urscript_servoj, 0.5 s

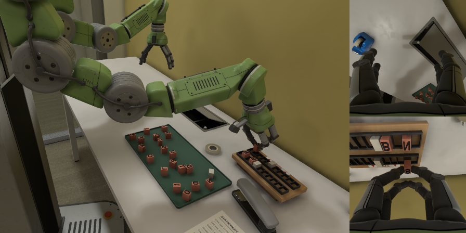R joints -1 4 45 55 34 -92 -75, 660 -158 84, 45 11 -89, -24 97 0, 8, tips 18 -12 146, 18 12 146, -18 5 144, -18 -5 144. L joints 34 -20 80 56 111 158 -134, 409 421 162, 0 0 -100, 86 -50 0, 126, tips 18 74 147, 18 -74 147, -18 -74 147, -18 74 147. Torso joints 684. Base. Camera 233 -716 504, 21 85 -48, 98 -21 6
servoj([-0.0230, 0.0671, 0.7864, 0.9624, 0.5853, -1.6090, -1.3132]) # right
rq_move(239) # right
set_thumb([0.018, -0.012, 0.146]) # right
set_index([0.018, 0.012, 0.146]) # right
set_middle([-0.018, 0.005, 0.144]) # right
set_ring([-0.018, -0.005, 0.144]) # right
servoj([0.5993, -0.3439, 1.3961, 0.9825, 1.9363, 2.7639, -2.3306]) # left
rq_move(0) # left
set_thumb([0.018, 0.074, 0.147]) # left
set_index([0.018, -0.074, 0.147]) # left
set_middle([-0.018, -0.074, 0.147]) # left
set_ring([-0.018, 0.074, 0.147]) # left
set_torso([0.684])
set_base([0.000, 0.000, 0.0000])

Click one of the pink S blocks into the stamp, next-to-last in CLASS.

servoj([-0.0237, 0.0736, 0.7546, 0.9503, 0.5655, -1.5601, -1.3365]) # right
rq_move(255) # right
set_thumb([0.019, 0.018, 0.128]) # right
set_index([0.018, -0.029, 0.118]) # right
set_middle([-0.018, -0.028, 0.120]) # right
set_ring([-0.018, 0.028, 0.120]) # right
servoj([0.5986, -0.3416, 1.3942, 0.9817, 1.9365, 2.7634, -2.3296]) # left
